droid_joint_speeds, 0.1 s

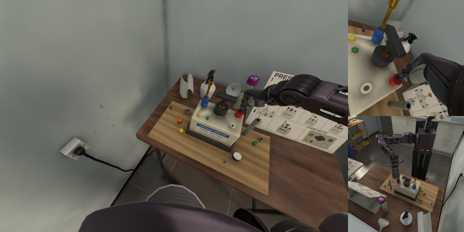R joints 110 70 -116 117 70 -50 40, 484 -242 221, 1 0 -100, 96 26 1, 0, tips 14 40 103, 21 41 105, 5 39 104, -8 35 49, -18 35 44. Torso joints 640. Base. Camera 118 9 603, 59 7 -80, 12 -99 0

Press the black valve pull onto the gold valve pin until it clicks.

[0.00, -0.03, 0.01, 0.02, -0.02, -0.02, 0.06, 1.00, -0.009, -0.029, 0.006, 0.004, 0.011, 0.001, -0.001, 0.019, 0.006, 0.000, 0.000, 0.000, 0.000, 0.000, 0.000, 0.000, 0.000, 0.000, 0.00]
